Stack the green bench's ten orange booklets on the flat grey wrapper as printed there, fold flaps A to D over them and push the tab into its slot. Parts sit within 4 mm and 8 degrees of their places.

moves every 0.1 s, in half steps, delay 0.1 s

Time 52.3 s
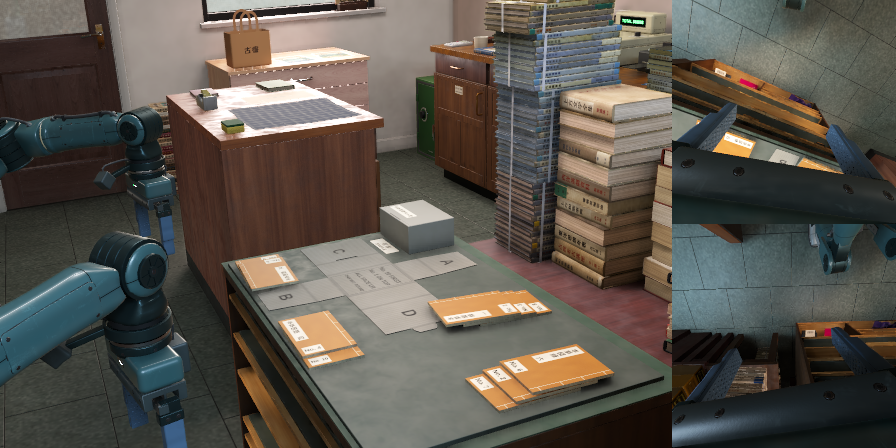C520 R450631425501600500445500583110e405588366 L416628576501600500445500583110e345584600

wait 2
R500502502500504500500
R501506504502508500500e506508499
R503510507504514503500e510516498
R503514509504520503500e514520498
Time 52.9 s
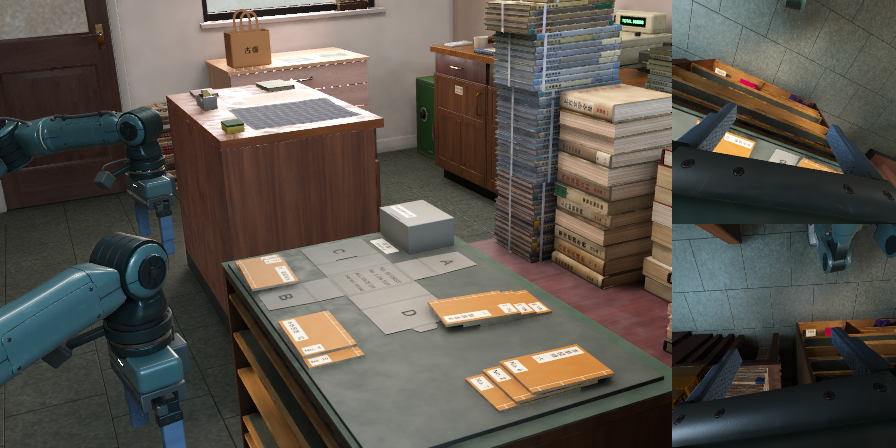C520 R450632426501600501448499586110e406589366 L416627576501600500445500583110e345584600

R502516512503524505500e520524499
R503520517505530505500e522528499
R505522521505534505500e524530500
R502524525505538507500e528532502
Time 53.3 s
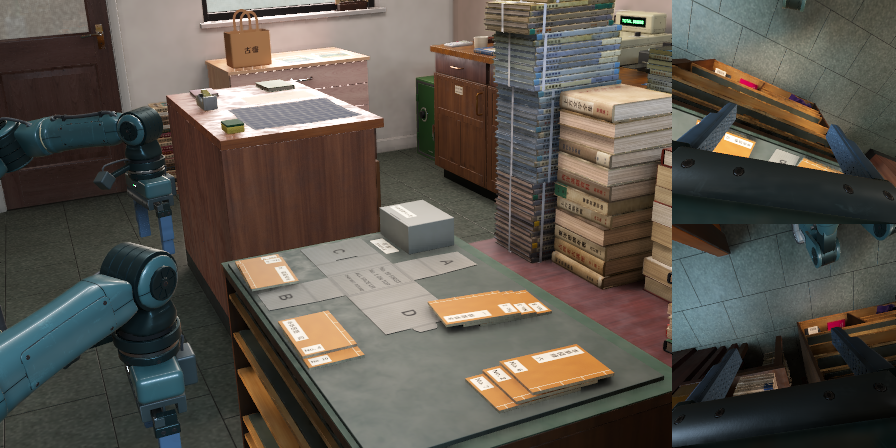C520 R451636429498600505467495594110e411595366 L416628576501600500445500583110e345584600

R502526529505540507500e533536507
R503528533503544509500e538544506
R502528537503546509500e542540515
R504528541500548510500e546540517
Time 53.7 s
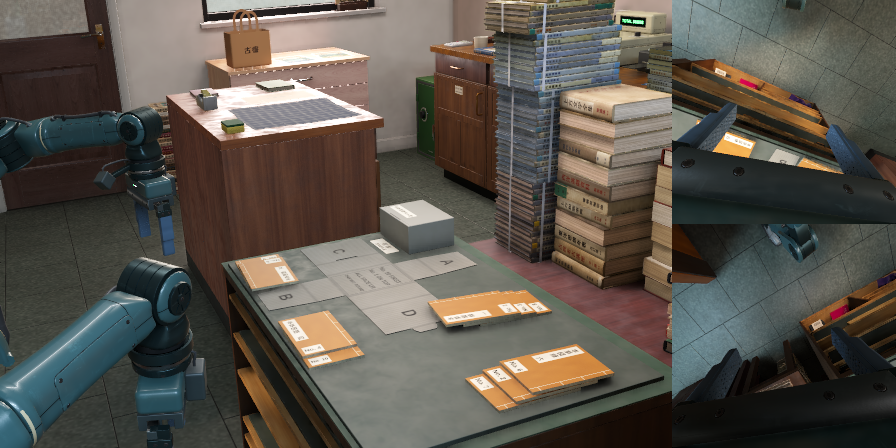C520 R452642436494599509498491600110e419604368 L416627576501600500445500583110e345584600

R501526547500550510500e547536522
R500524549498550510500e547532526
R496522550497550508500
R496522552495550507500
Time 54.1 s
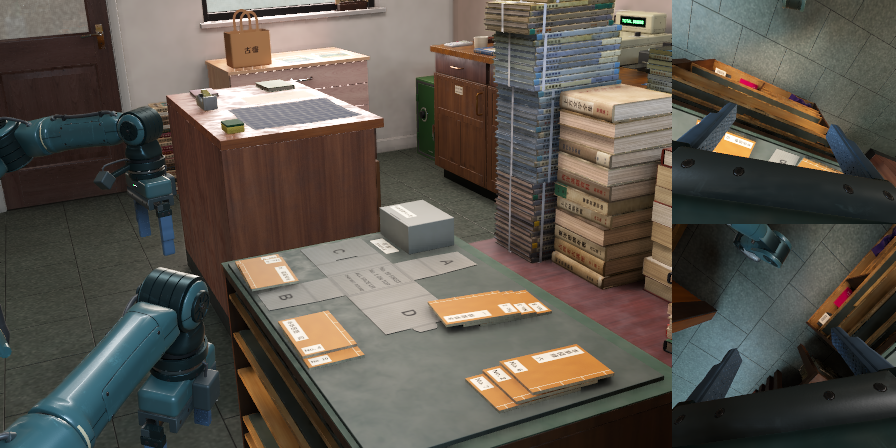C520 R452647446490599511534493594110e429611373 L416628576501600500445500583110e345584600

R496520554493550507500e551524538 Le500500500
R494518554493548507500e548518542
R492512551491546503500e546510542
R491512547490546500500e544506543
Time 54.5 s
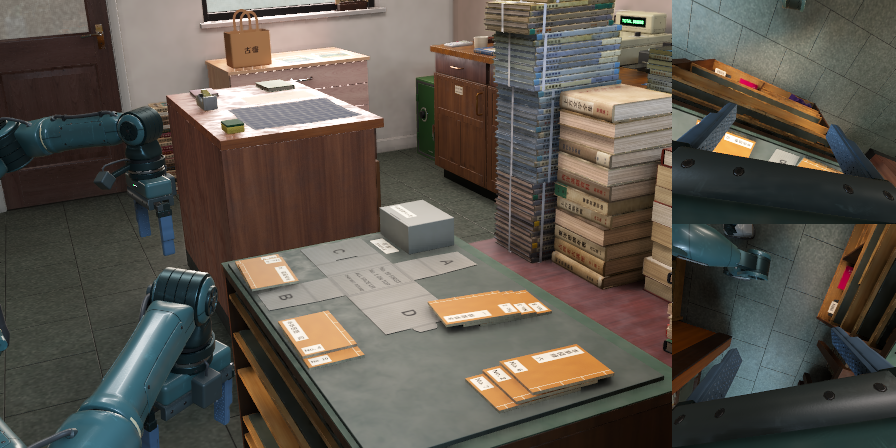C520 R450651457489599510566499576110e440615382 L416627576501600500445500583110e345584600

R491510545490544498500e540506545
R491508543492542499500e536500542
R492506539492538499500e532498541
R492506535493536495500e528496539
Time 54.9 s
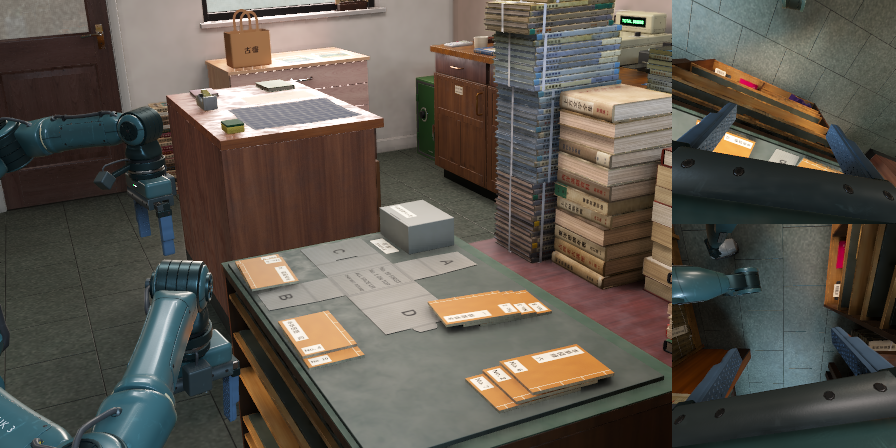C520 R448653467492600506586504551110e448615392 L416628576501600500445500583110e345584600

R493506531493532495500e525492534
R492504525495528495500
R495502521495524495500
R495502517495520495500
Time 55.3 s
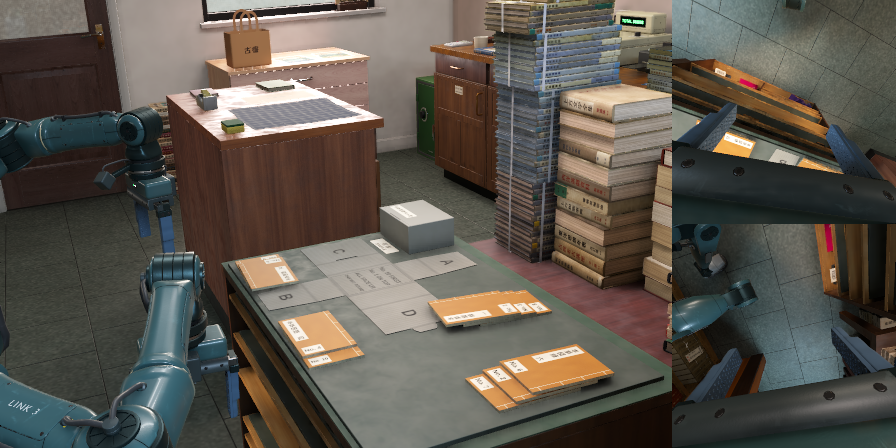C520 R447654473497600502595502530110e453614399 L416628576501600500445500583110e345584600

R496502515497516495500e511492518
R496500510499512496500e508492513
R499500506500508498500e505496507
Re502500502
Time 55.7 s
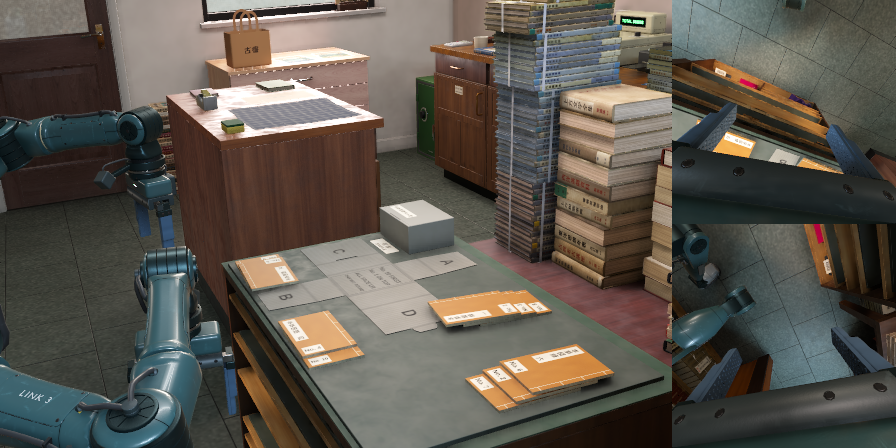C520 R446655476500600500598500519110e454613403 L416628576501600500445500583110e345584600

R500500500500500500500
hold
R500500500
hold
L498500498500506500500
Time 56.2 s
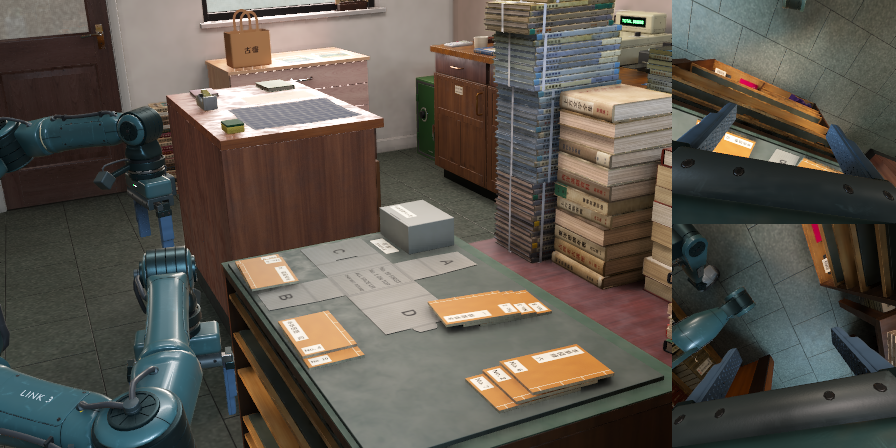C520 R446655476500600500598500518110e454613403 L416628576501600500445500583110e345584600

L496500497500512500500
L493502495500526500500
L489502490500542500500
L488502488500554500500
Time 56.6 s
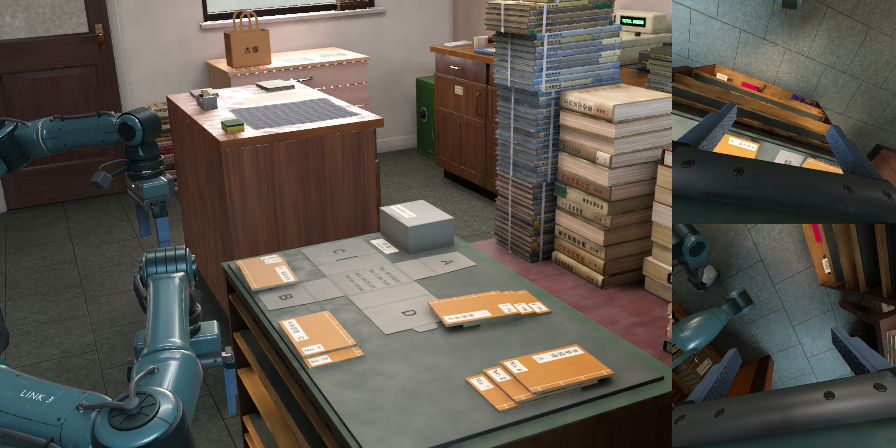C520 R446655476500600500598500518110e454613403 L415628575501600500457500590110e344585600

L486502488500560500500
L484504487500562500500e491506505
L484504485500562502500e493504503
L484502485500562500500e495506503
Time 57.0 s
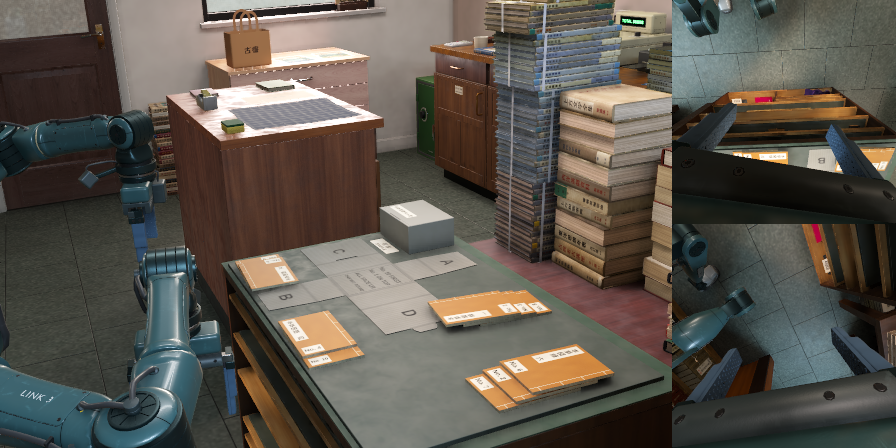C520 R446655476500600500598500519110e454613403 L412629572501600500501500600110e343587601

L484502485498562500500e495510505
L484502485500564500500e495510505
L484502485500564500500e495506503
L484504485500562502500
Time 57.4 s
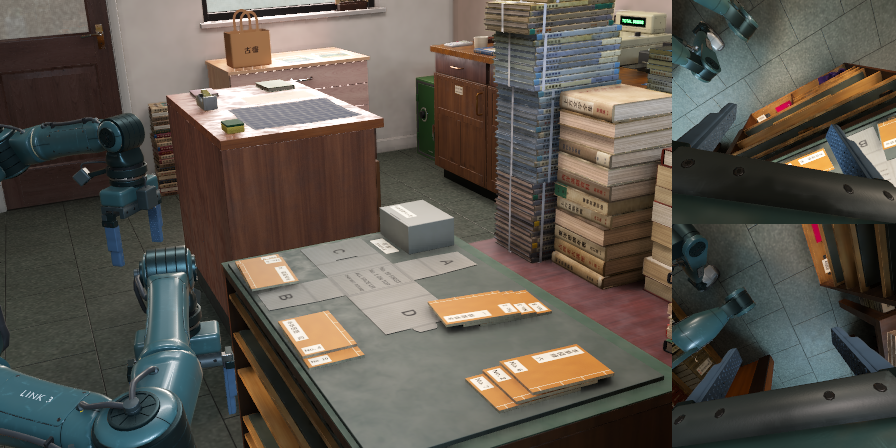C520 R446655476500600500598500518110e454613403 L408629569501600500546500589110e342589603

L484504485500562502500
L484504485500564500500
L484502487500564500500
L484502487500562500500
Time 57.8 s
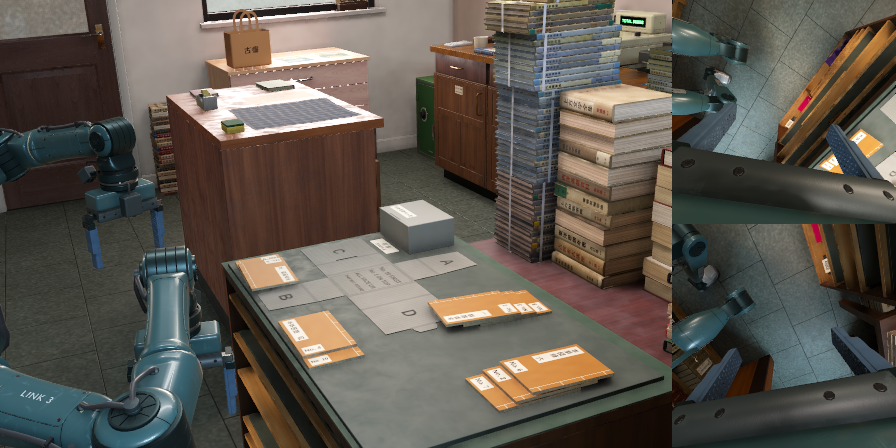C520 R446655476500600500598500518110e454613403 L405630566500600500581500558110e341591603

L486504486498562500500e496502501
L484504485498562500500e493504503
L484502485500562500500e497508504
L486502488500560500500e500508502
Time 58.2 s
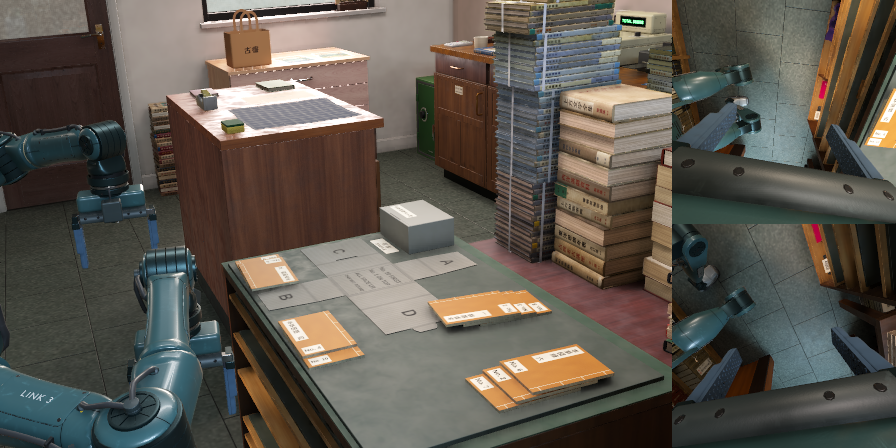C520 R446655476500600500598500518110e454613403 L401630563500600500599500515110e340593604

L488502488500556500500
L489502490500542500500
L493502493500526500500
L496502497500514500500
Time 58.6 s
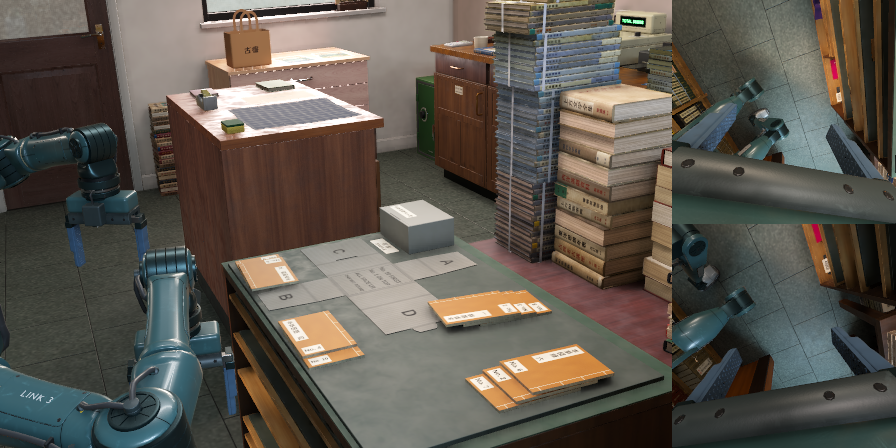C520 R446655476500600500598500518110e454613403 L399631561500600500598500479110e340594605

hold
hold
hold
B503501501
B510505503
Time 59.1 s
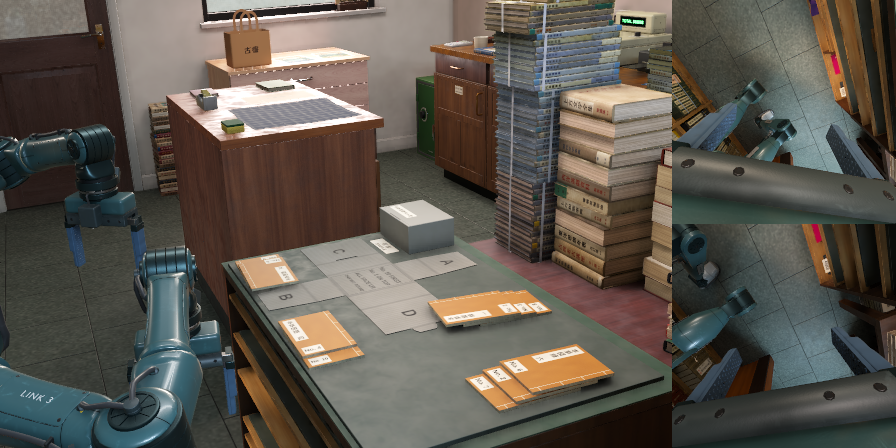C520 R446655476500600500598500518110e455613403 L399631560500600500597500475110e340594605

B520510507
B529515510
B537518512
B545522514
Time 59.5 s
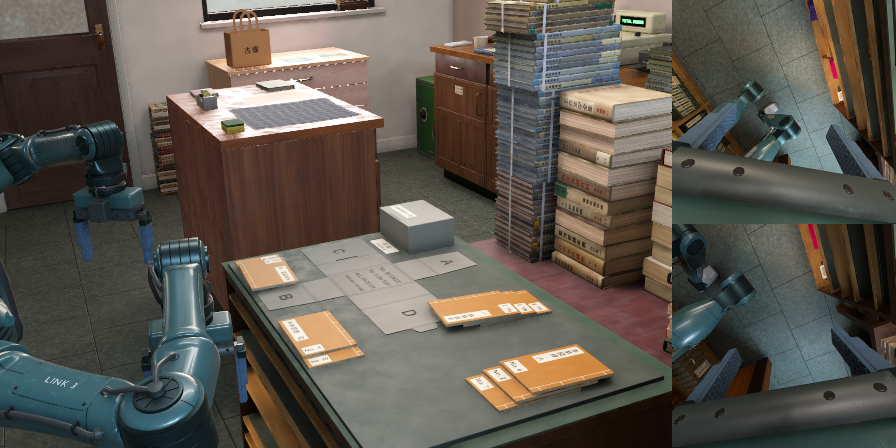C520 R451655488500600500598500521110e463613417 L402631571500600500597500477110e343594616

B551525517
B555528519
B558530520
B561531520
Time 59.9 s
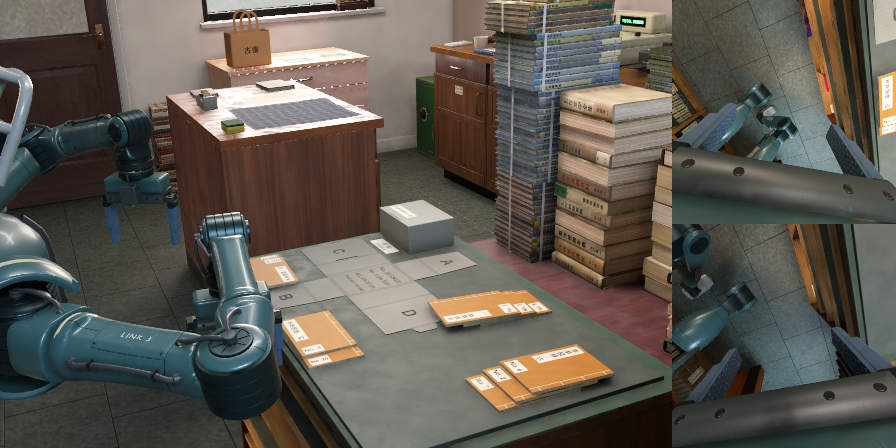C520 R463655515500600500597500526110e479613447 L409631595500600500598500483110e348594638

B561530520
L500500500 B560530520
B557529519
B554527518
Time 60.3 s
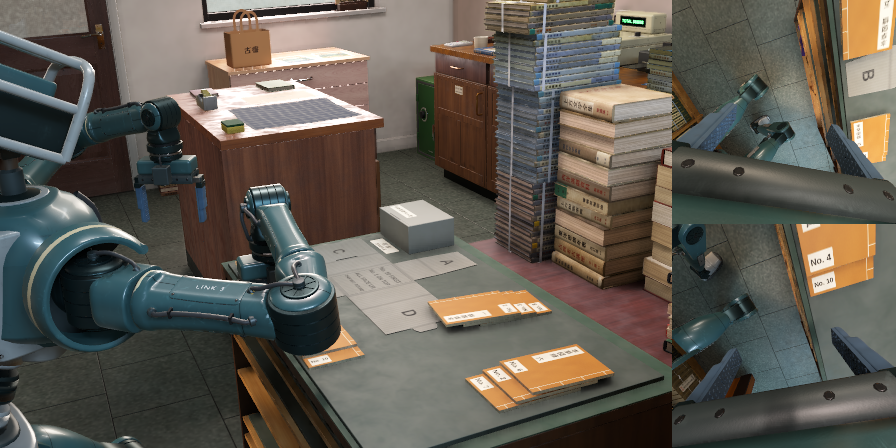C520 R475655548500600500595500532110e494613480 L416631625500600500599500489110e353594664

B548524516
B542521514
B534517512
B526513509
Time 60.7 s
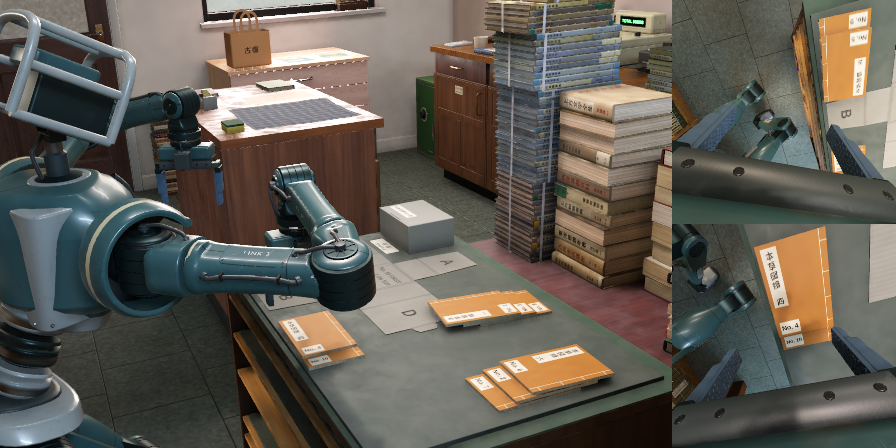C520 R482655574500600500593500536110e504613505 L420631648500600500600500493110e355594682

B517508506
B508503502
hold
hold
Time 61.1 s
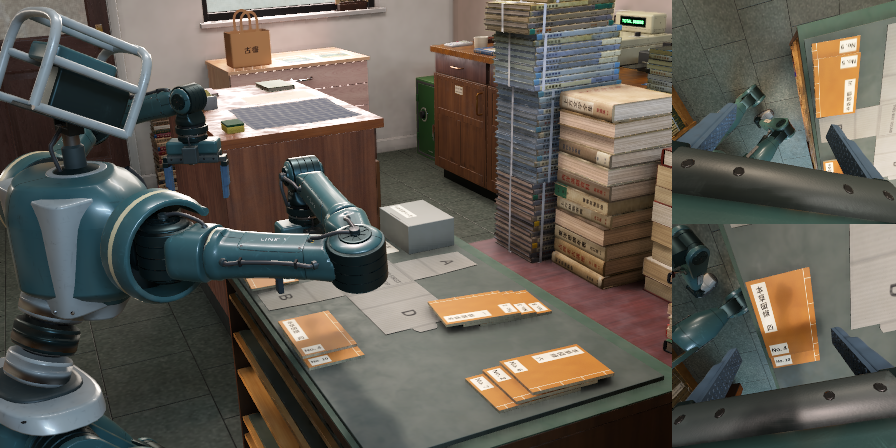C520 R485655582500600500593500537110e507613511 L421631655500600500600500495110e356594687

hold
hold
hold
R500510498
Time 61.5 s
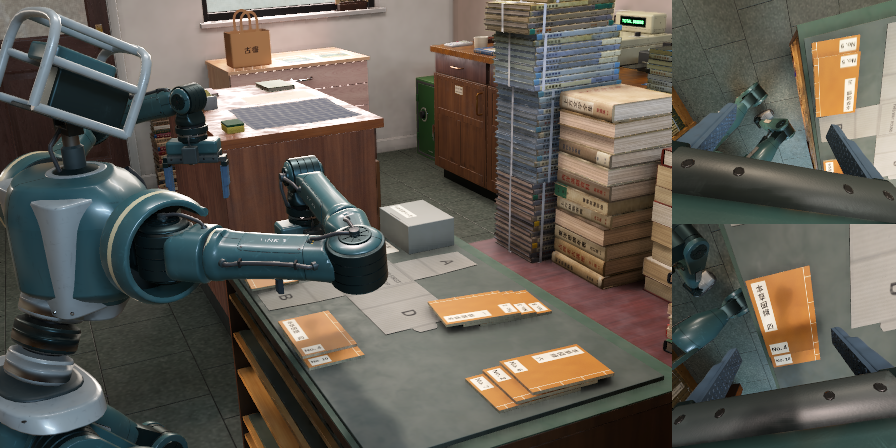C520 R484655581500600500593500537110e507613511 L421631655500600500600500495110e355594687

R499522494
R498540490500502500500
R496556487
R496566485500502500500
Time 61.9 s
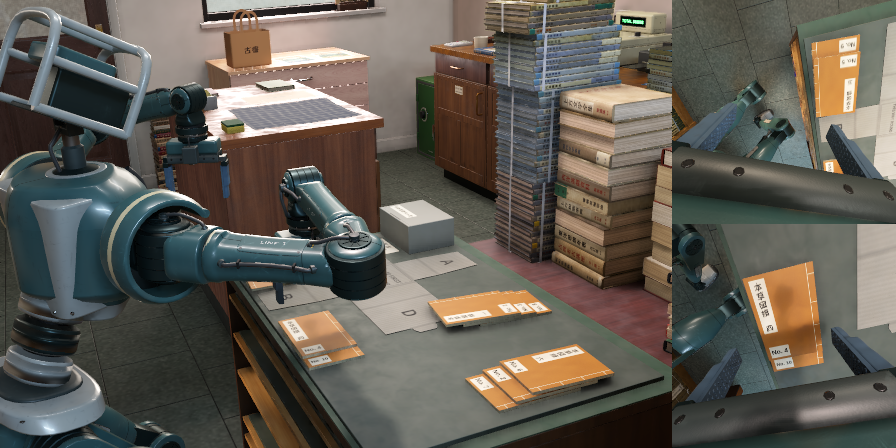C520 R484663579500600500593500536110e506616508 L421631655500600500600500495110e355594687

R496562485
R498548490
R499530496
R498514498
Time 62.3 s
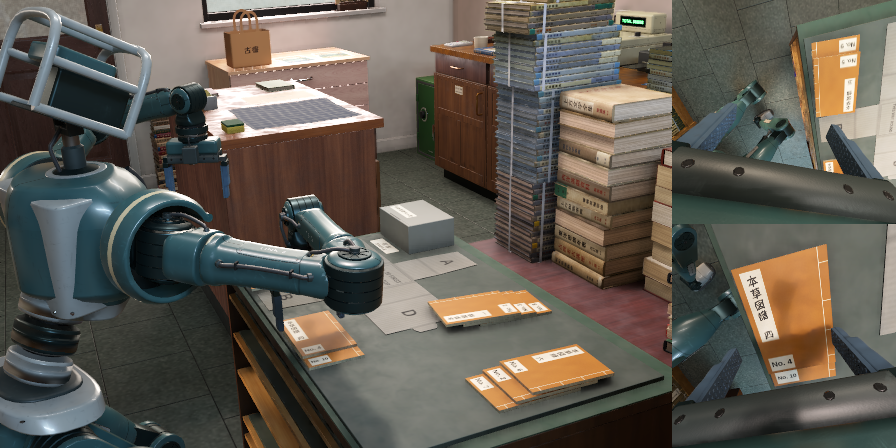C520 R484673577500600500593500536110e505620505 L421631655500600500600500495110e356594687

hold
hold
hold
R504502511
R509506520
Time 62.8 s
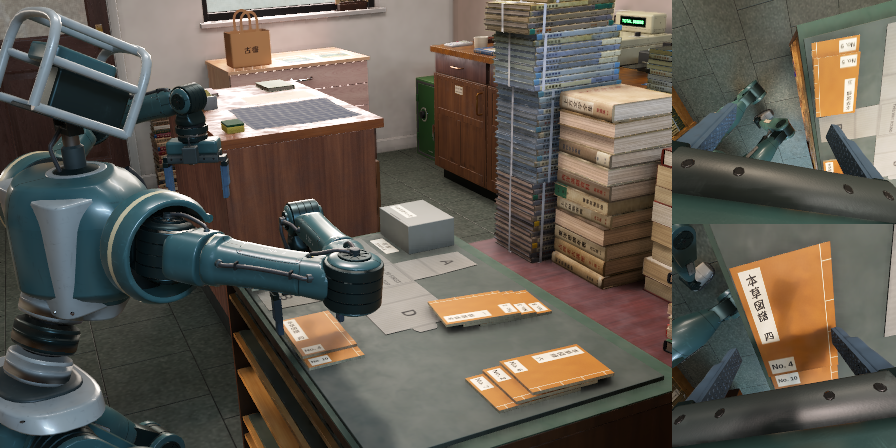C520 R484674577500600500593500536110e505620506 L421631655500600500600500495110e356594687

R511510522
R509510520
R506506513
hold
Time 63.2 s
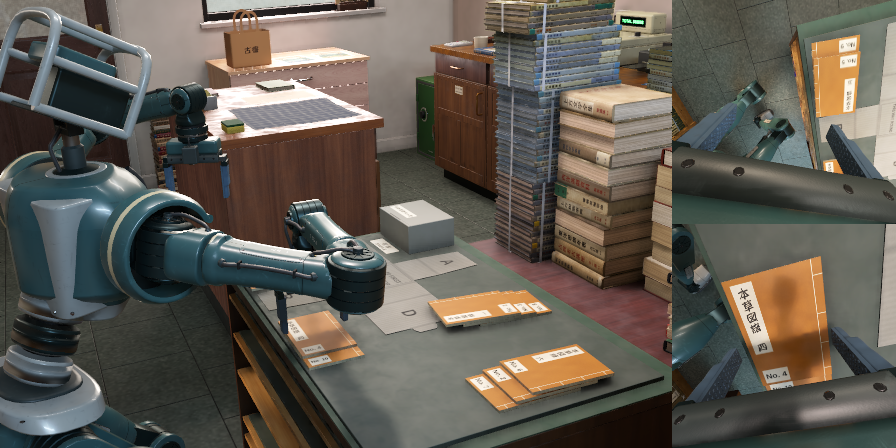C520 R486676582500600500593500536110e506621510 L421631655500600500600500495110e356594687

hold
hold
R500506500
R500512500
R498516500
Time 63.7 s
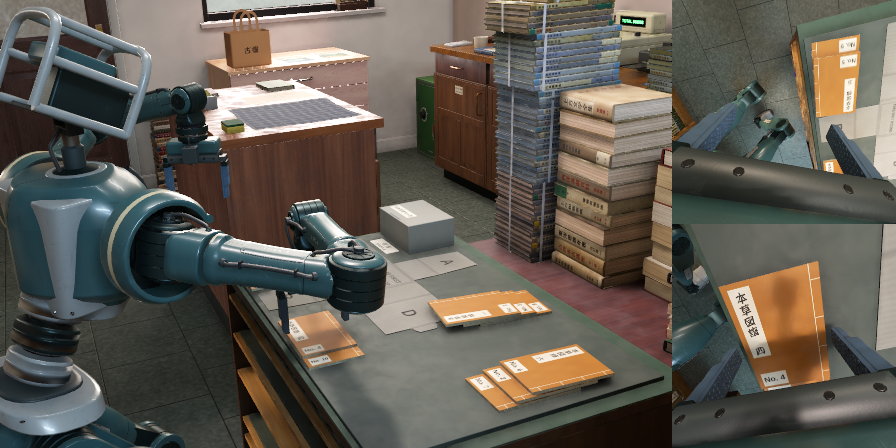C520 R486677582500600500593500536110e506622510 L421631655500600500600500495110e356594687

R498518500
R500516500
R500512500
hold
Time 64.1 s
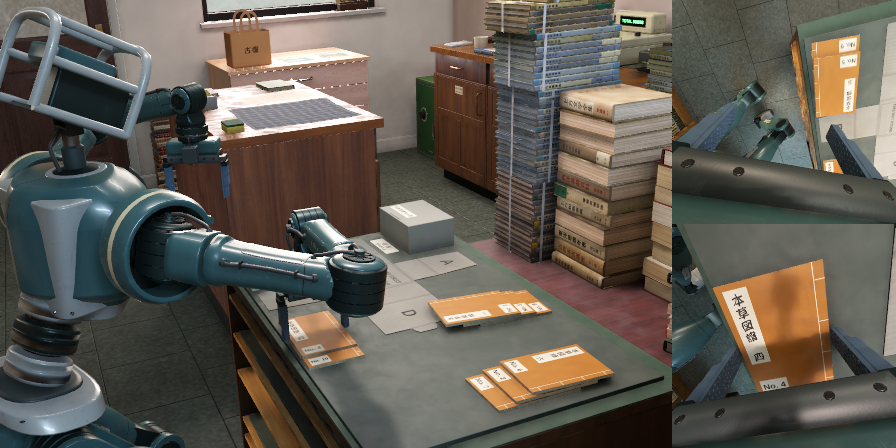C520 R486680582500600500593500536110e506623510 L421631655500600500600500495110e356594687

hold
R500500500500500500492
hold
hold
